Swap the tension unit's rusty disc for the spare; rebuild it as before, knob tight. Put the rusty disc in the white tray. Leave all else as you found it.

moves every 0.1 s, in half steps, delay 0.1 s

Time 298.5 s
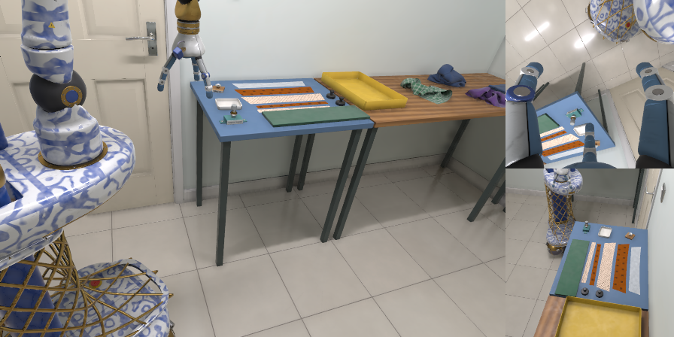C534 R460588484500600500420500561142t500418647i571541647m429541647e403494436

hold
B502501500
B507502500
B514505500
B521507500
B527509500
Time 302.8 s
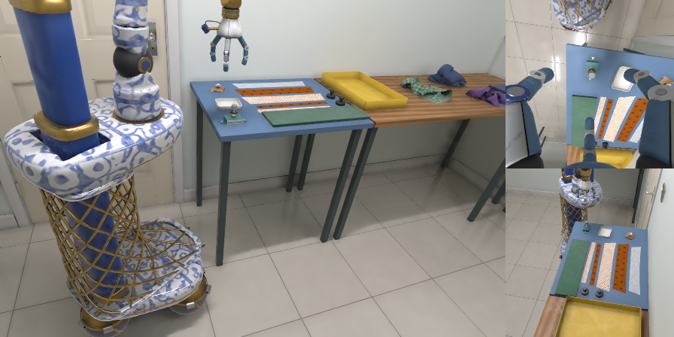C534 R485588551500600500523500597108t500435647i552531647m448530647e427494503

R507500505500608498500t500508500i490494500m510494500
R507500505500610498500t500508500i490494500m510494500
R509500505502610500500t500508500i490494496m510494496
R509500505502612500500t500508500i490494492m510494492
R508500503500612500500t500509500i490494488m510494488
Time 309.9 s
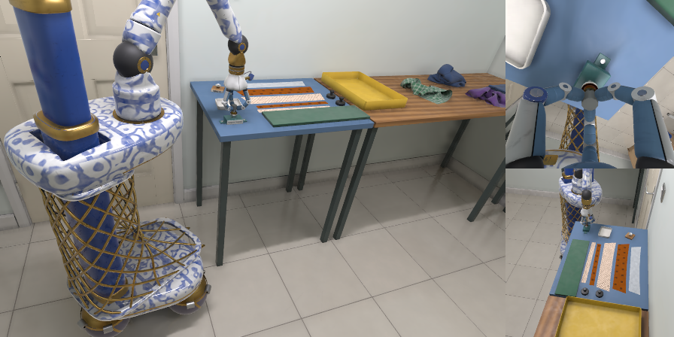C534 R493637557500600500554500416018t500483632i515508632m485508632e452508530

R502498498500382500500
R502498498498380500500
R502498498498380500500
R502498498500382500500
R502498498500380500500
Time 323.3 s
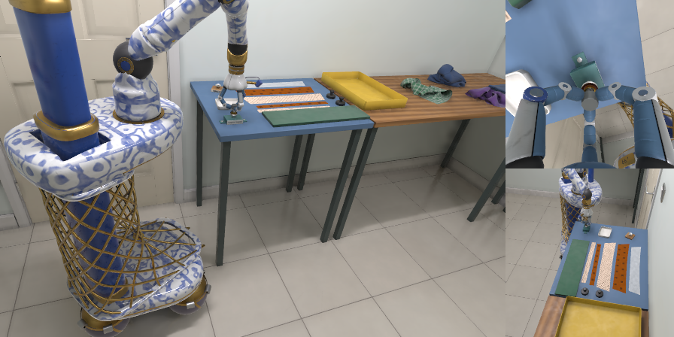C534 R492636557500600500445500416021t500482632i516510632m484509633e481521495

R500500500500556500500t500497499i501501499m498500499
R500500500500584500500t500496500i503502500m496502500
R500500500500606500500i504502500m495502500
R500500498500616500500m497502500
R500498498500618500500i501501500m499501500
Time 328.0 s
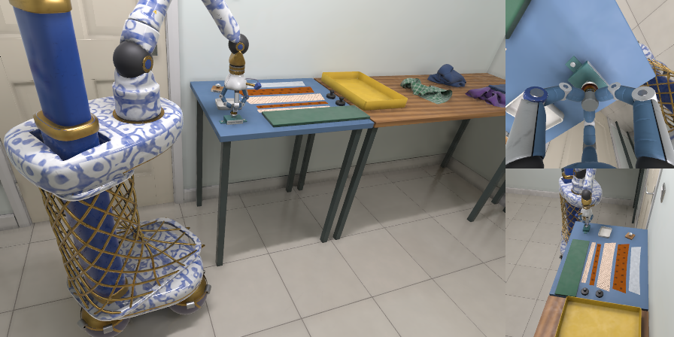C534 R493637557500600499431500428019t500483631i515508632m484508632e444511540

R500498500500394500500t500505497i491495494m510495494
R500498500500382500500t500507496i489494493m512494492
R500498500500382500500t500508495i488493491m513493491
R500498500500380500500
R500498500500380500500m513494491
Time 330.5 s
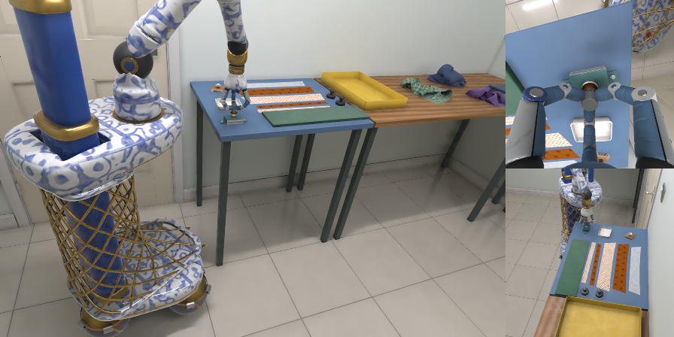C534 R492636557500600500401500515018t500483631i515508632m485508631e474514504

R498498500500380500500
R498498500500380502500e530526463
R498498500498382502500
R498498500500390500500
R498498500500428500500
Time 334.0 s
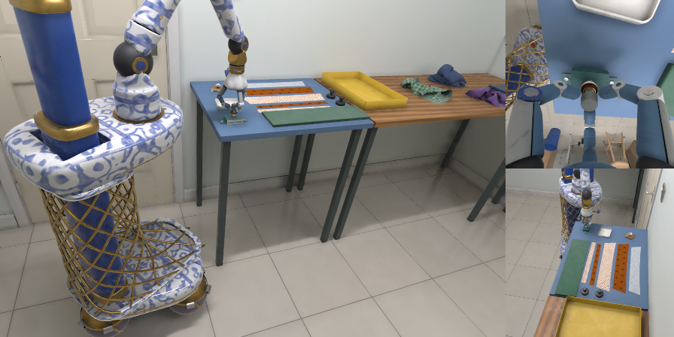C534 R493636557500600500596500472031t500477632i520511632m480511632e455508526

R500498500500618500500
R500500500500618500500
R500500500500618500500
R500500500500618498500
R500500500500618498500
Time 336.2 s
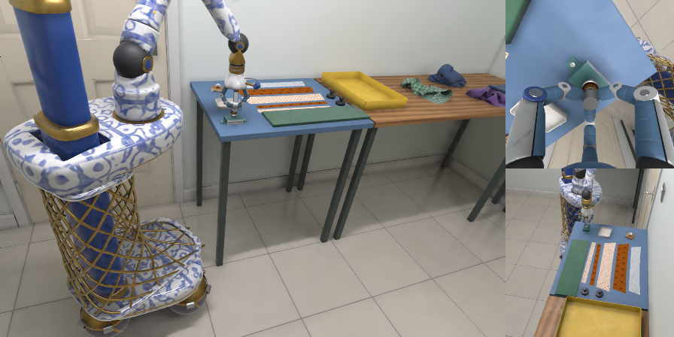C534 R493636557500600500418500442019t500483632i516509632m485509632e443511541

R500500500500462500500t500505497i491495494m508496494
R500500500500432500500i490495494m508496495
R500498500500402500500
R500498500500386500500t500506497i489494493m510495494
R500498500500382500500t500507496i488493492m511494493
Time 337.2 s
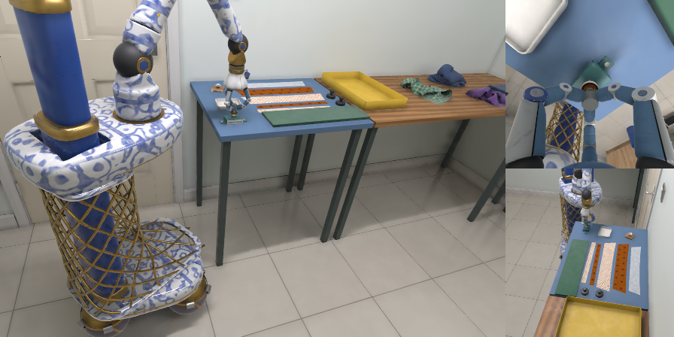C534 R492636557500600500571500429018t500484631i515509632m485508631e452508529

R500498500500380500500
R500498500498380500500
R500498500498382500500
R500498502500380502500
R500498502500380502500
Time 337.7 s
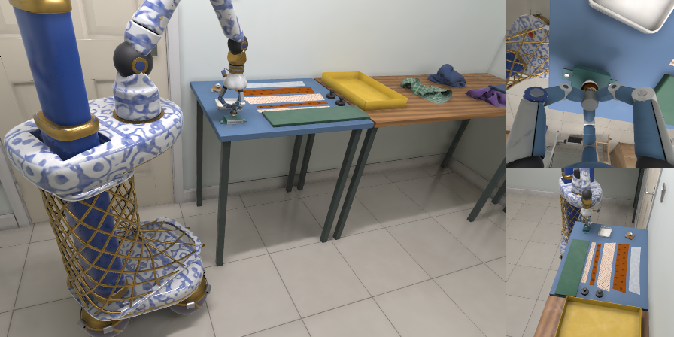C534 R492636557500600500596500529018t500483631i514509632m485508632e458508523

R500498500500380500500e525504469
R498498500500382500500
R498498500500382500500
R498498502498380500500
R498498500498382500500
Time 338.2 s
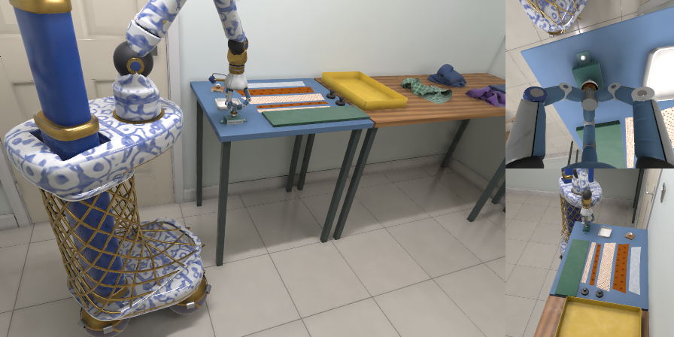C534 R492636557500600500520500598018t500483631i514508631m485507632e463509515

R498498500498380502500
R498498500500380502500
R498498500500380500500
R498498500500382500500e527514467
R498498500498380500500
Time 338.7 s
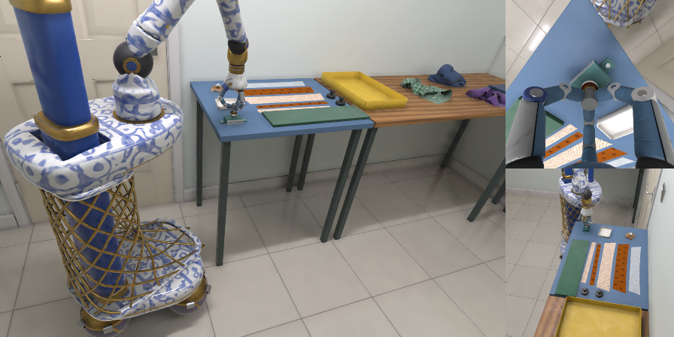C534 R492636557500600500423500564018t500483631i514508632m485507632e470512508

R498498500498380500500
R498498500500380500500
R498498500500380502500
R498500500498380502500
R498502500498382500500e531528467
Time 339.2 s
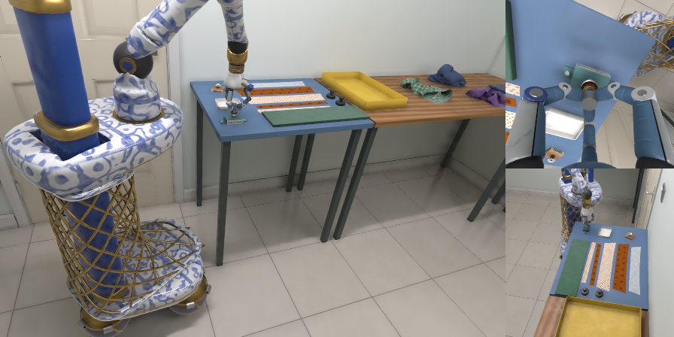C534 R492635557500600500407500462018t500483631i515508632m486507631e477517500

R498500500500382500500
R498500500500406500500
R498500502500452500500
hold
Rm512495493
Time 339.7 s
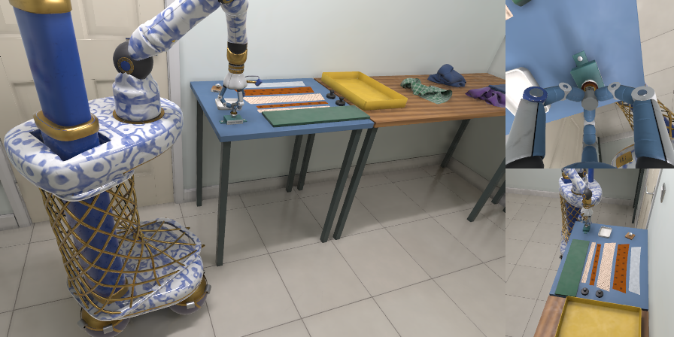C534 R492635557500600500449500414018t500483631i515508632m486508631e481521495

hold
hold
R498496500
R498494500
R498490502
R498490502t500507496i488494492m510496493
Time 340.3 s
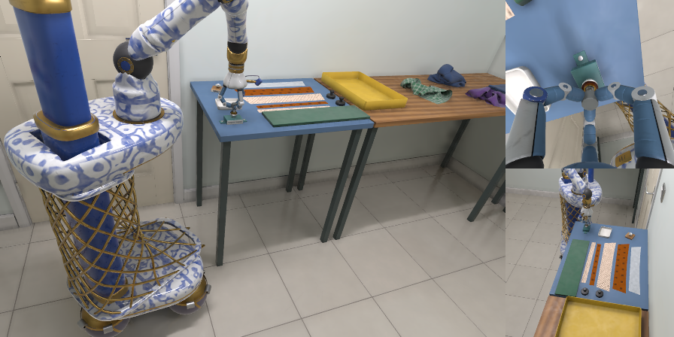C534 R492635557500600500449500414018t500483631i515508632m486508632e481521494

R498488500t500508495i487493491m512495492
R500490500t500507496i489494493m510496494
R502490500500500502500t500505497i491495494m508497495
R500492500
hold
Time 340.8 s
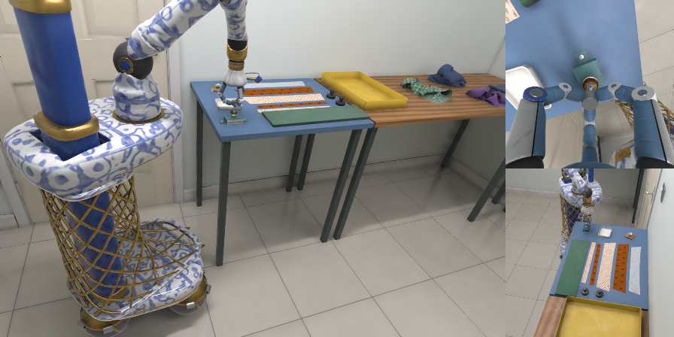C534 R492632558500600500449500414018t500483631i515508632m486508632e480520493

hold
hold
R494492505500510498500
R487484509500522498500
R476484519502538500500
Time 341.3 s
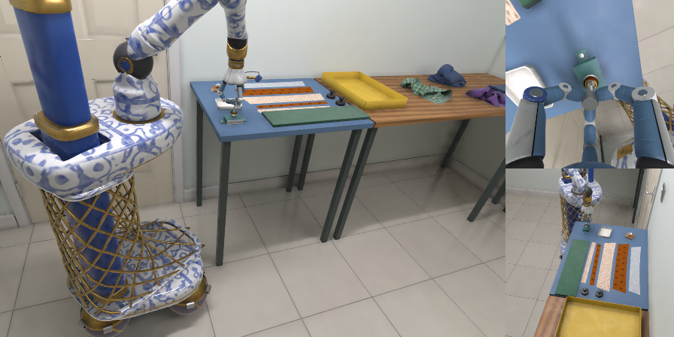C534 R491630558500600500443500418018t500483631i515508632m486508632e478518495

R467490528502554500500
R457496535500568500500i489495493m509496495
R452504539500574500500t500507496i488495492m510495493
R456526537500572500500t500508495i487494491m511494492
R461548532500564500500i486493490m512494492
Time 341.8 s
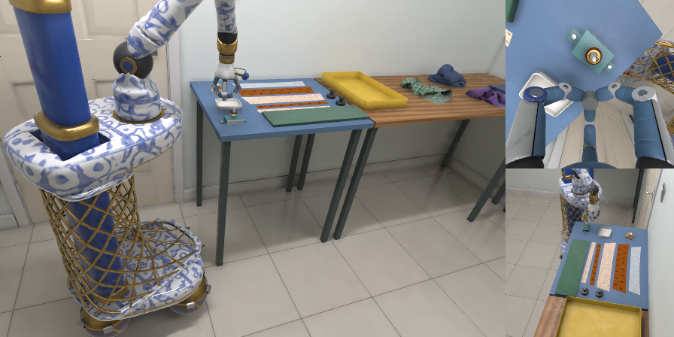C534 R480631567501600500407500463018t500483631i515509632m485508632e472513507

R474562521500542500500
R487564509502520500500i487493491
R496558500
R500546500500502500500
R500534500
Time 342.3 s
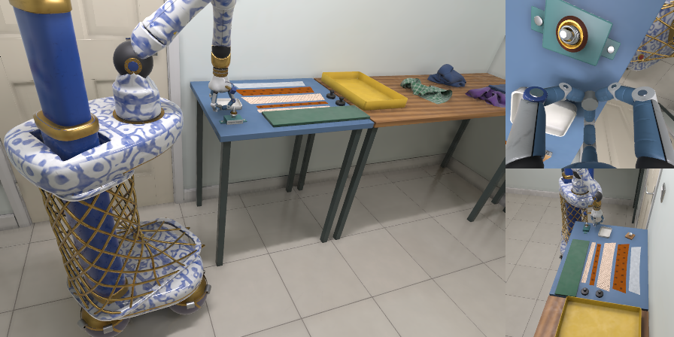C534 R476646569500600500401500483018t500483631i515509631m485508632e475520518

R500524500t500505497i491495494m508497495
R500516498
R500512500
R500510500
R500508500
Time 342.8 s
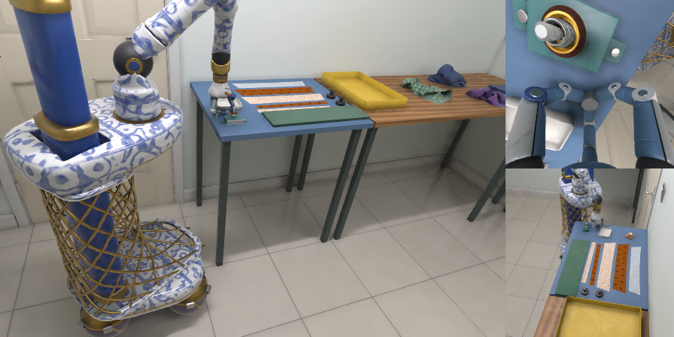C534 R476651569500600500401500483018t500483631i515509631m485508631e477522521

Ri490495494
Rt500507496i489494493m510496495
Rt500508496i488493492m512495494
Rt500508495m512495493
R500500500i487493492
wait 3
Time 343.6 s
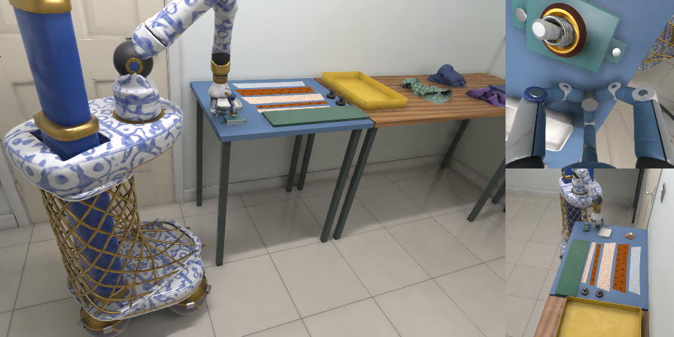C534 R476651569500600500401500483018t500483631i515508631m485508631e477522521

R500502500500496500500t500507496i489494493m510495495
R500504500500494500500t500503498i495497497m505498498
R502504500500492500500t500499500i500500501m500500501
R502504500500492500500t500499500i501500500m499501500
R500504500500494500500t500498500i501501500m498501500
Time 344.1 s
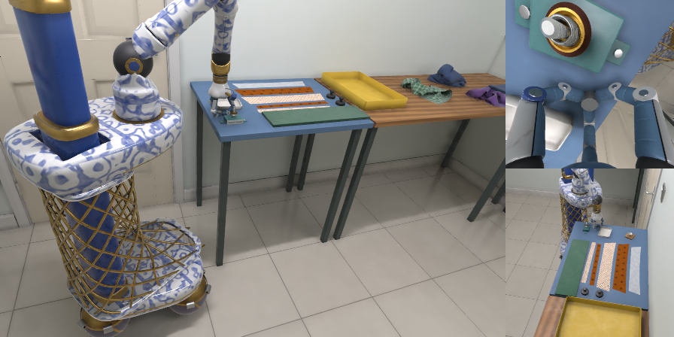C534 R476651570500600500402500478020t500482631i516509631m485508631e477523521

R500504500500494500500t500498500i502501500m498502500
R500494500t500497500i503502500m497502500
R500484498t500497500i503502501m497503501
R500468498m498502501
R500454500500498500500t500498501i502501501
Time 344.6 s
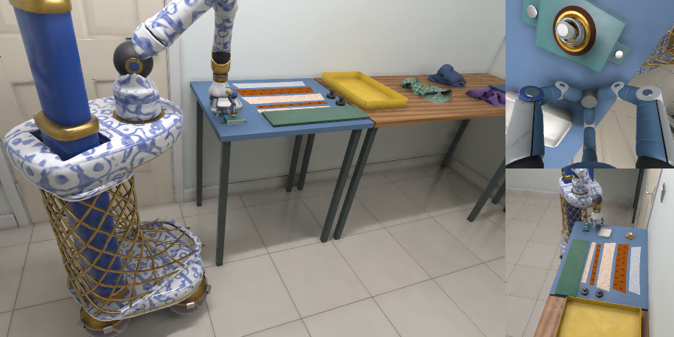C534 R476648569500600500403500475027t500478631i519511631m481511631e476521519

R506434497500494500500m499501501
R511422491500484500500t500499502
R524422479500464500500t500499501i501500501
R539434468500444502500m499500501
R552462460498430502500
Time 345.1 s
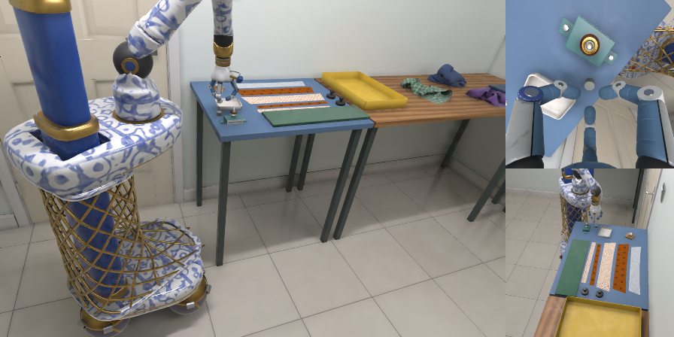C534 R481630566501600501412501453030t500477632i520511632m480512632e472513505

R556490456498424500500
R550516461498430500500
R539530468500444500500
R522540482500468500500e533534485
R507540493500488500500
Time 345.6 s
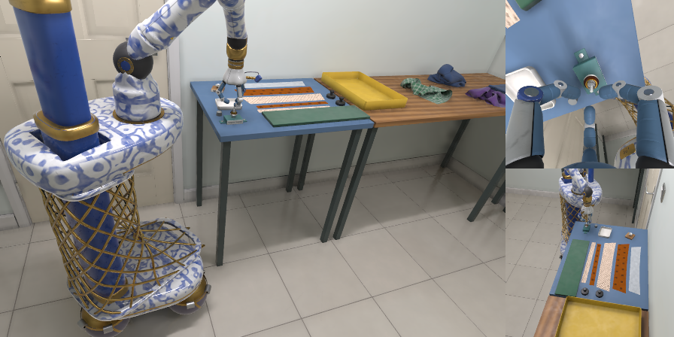C534 R492633557500600500448500415031t500477632i520511632m480511633e480520494

R500534500
R500524500
R500516500
R500510500
R500506500
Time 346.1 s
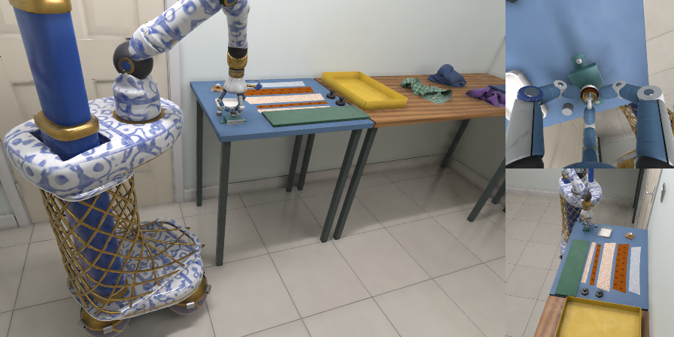C534 R492640557500600500448500414031t500477632i520511632m480511633e483523496

hold
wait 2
Rt500505500i496498500m504498500
hold
Rt500505500i496498500m504498500
Rt500504500i496498500m504498500
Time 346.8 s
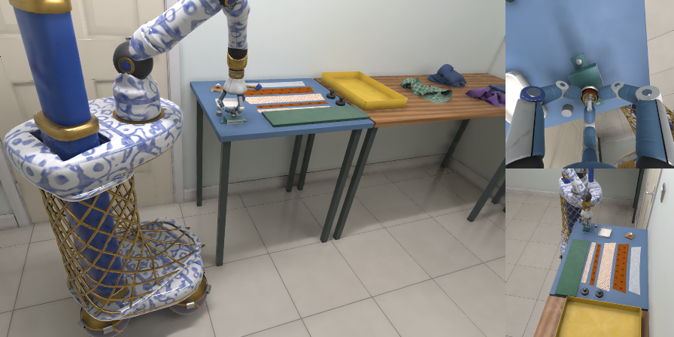C534 R492640557500600500448500414024t500481632i517510633m483510633e483523496

Ri496498500m504498500
Rt500503500i496498500m504498500
Rt500501500i496498500m501500500
Rt500502498i496498497m504497497
Rt500503498i495497496m506497496
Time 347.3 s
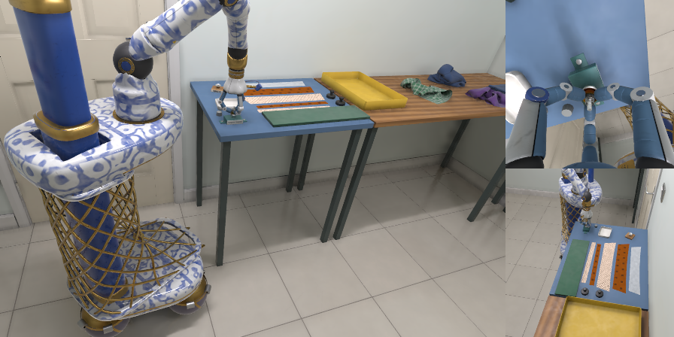C534 R492640557500600500448500414016t500484633i514508633m486508633e483523496

Rt500502498i496498497m505497497
Ri497498498
Rm505497497
Rt500503498i496498497
Rt500504498i495497497
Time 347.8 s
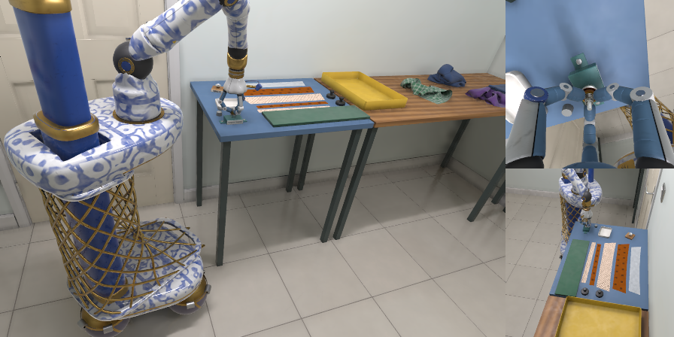C534 R492640557500600500448500414015t500484632i513507632m487508632e483523496

Ri494497496m506496496
Rt500505497m507495495
Ri493496495
Rt500506497i492495495m508495495
Rt500507496i491495494m509494494
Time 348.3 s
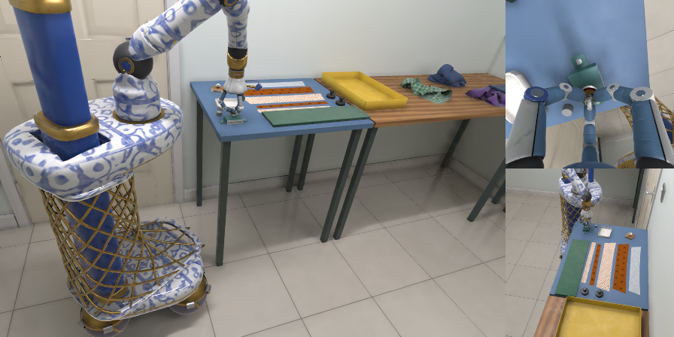C534 R492640557500600500448500414015t500484632i513507632m486508632e483523496

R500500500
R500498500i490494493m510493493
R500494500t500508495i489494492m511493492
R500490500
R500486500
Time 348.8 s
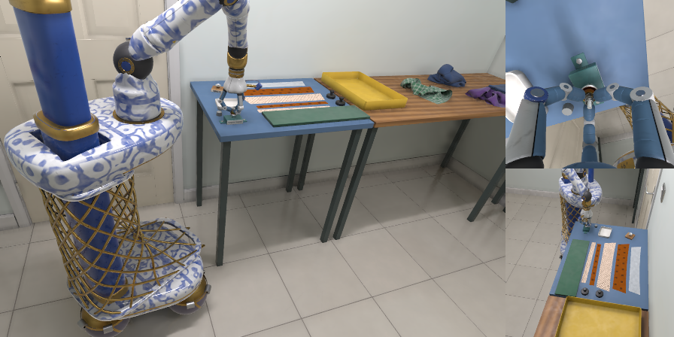C534 R492639557500600500448500414015t500484632i513507632m486507632e482522496

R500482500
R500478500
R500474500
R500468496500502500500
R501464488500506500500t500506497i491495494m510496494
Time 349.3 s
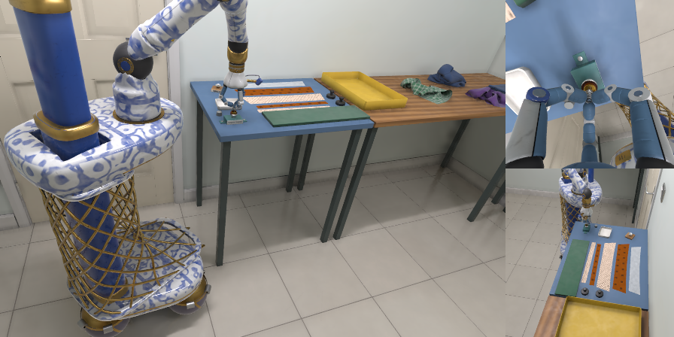C534 R492632557500600500448500415008t500487630i510506630m490505630e479519494

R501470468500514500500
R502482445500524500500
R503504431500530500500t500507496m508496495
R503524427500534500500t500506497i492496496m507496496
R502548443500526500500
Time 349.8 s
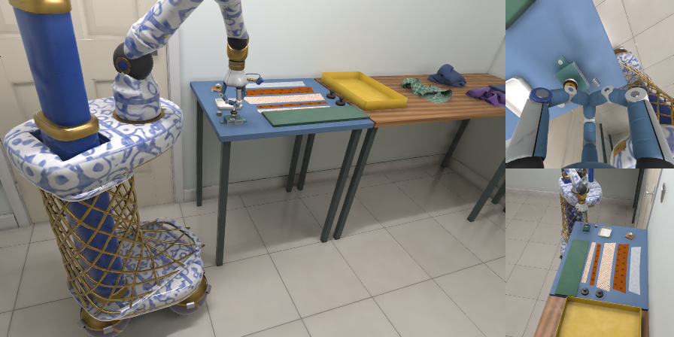C534 R493631543501600501431501428000t500491629i507503628m494503628e472513486

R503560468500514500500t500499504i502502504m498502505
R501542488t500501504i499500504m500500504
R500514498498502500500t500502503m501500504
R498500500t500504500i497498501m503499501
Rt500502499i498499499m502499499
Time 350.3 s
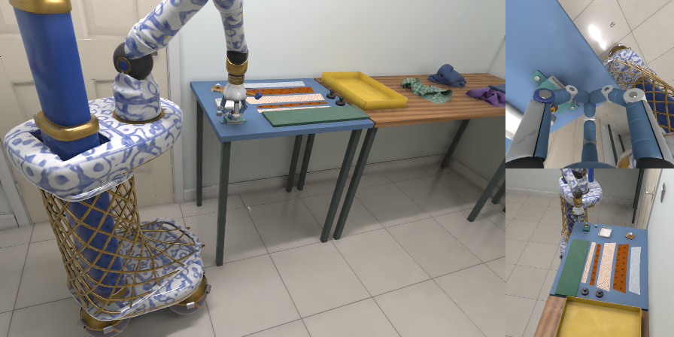C534 R493639539500600500426500433000t500492634i507504634m493504633e475516487

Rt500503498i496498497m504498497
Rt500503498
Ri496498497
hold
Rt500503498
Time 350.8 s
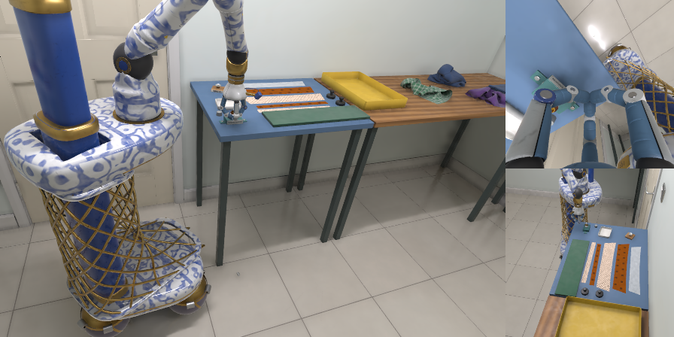C534 R493639539500600500426500433000t500492633i507504633m494504633e475516487

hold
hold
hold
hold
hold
